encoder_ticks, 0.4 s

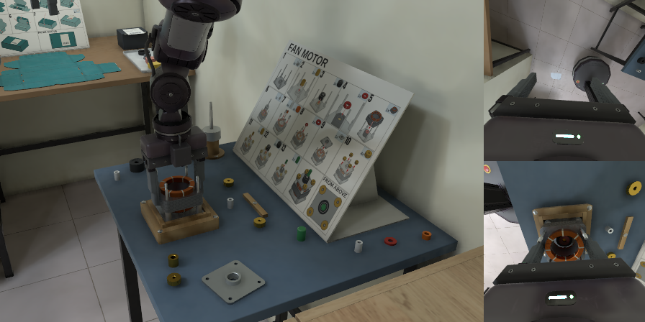R joints 89 57 -122 119 -61 -16 73, 351 -235 63, 0 0 -100, 97 -26 0, 76. L joints -9 123 4 111 -71 28 120, 401 424 310, 0 0 -100, 0 -100 0, 110. Torso joints 817. Base. Camera -92 -925 546, 59 67 -46, 75 -66 0
3064,2694,656,3403,1359,1865,2882,76,1946,3446,2098,3314,1235,2365,3412,110,817,0,0,2048

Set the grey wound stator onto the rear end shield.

3065,2695,657,3403,1358,1867,2883,92,1944,3447,2099,3313,1236,2365,3412,110,817,0,0,2048
